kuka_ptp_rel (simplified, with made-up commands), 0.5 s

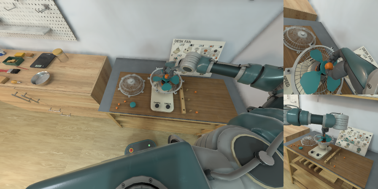R joints 83 79 -101 116 55 -45 43, 501 -291 221, 0 -1 -100, 99 16 0, 21, tips 15 27 125, 24 63 125, 6 64 125, -10 43 56, -22 42 51. Torso joints 840. Base. Head -14 60. Camera 118 -21 724, 48 -11 -87, -23 -97 0

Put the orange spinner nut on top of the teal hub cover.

PTP_REL {A1 -0.77, A2 -0.24, A3 -0.22, A4 -0.34, A5 -0.94, A6 0.72, A7 0.60}
GRIP(5.1)
